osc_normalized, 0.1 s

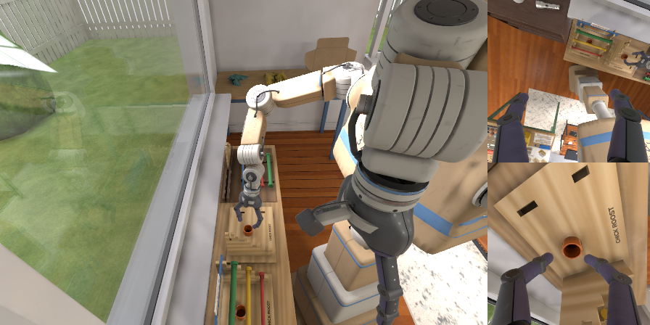R 407 -208 950, 19 17 -97, -67 74 0, 49, tips 0 -33 146, 0 33 147. L 389 241 1462, 0 0 -100, 0 -100 0, 126, tips 0 75 146, 0 -74 147. Base. Camera 562 361 1800, -19 -72 -67, -95 30 -4

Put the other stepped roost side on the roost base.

[-0.008, -0.130, 0.055, -0.026, 0.032, 0.035, 0.22, 0.000, 0.000, 0.000, 0.000, 0.000, 0.000, 0.000, 0.000, 0.000, 0.000, 0.000, 0.000, -1.00, 0.000, 0.000, 0.000, 0.000, 0.000, 0.000, 0.000, 0.000, 0.000]
